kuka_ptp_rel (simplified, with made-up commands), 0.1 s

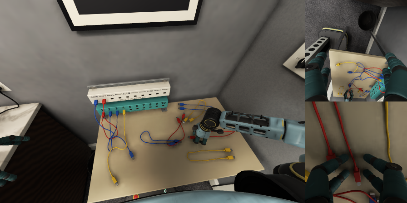R joints 40 74 -79 115 60 -64 -112, 342 -316 798, 0 -1 -100, -93 36 0, 28, tips 19 -22 131, 19 22 131, -19 22 131, -19 -22 131. L joints 95 114 -95 119 103 -86 -165, 303 439 1021, 5 -26 -96, 99 16 1, 112, tips 18 66 131, 19 -66 131, -19 -66 131, -19 66 131. Torso joints 753. Base. Camera 127 -12 1449, 63 -11 -77, -17 -99 0

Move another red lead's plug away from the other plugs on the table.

R: PTP_REL {A1 0.25, A2 0.44, A3 0.25, A4 0.64, A5 0.34, A6 -0.43, A7 0.02}
R: GRIP(27.5)
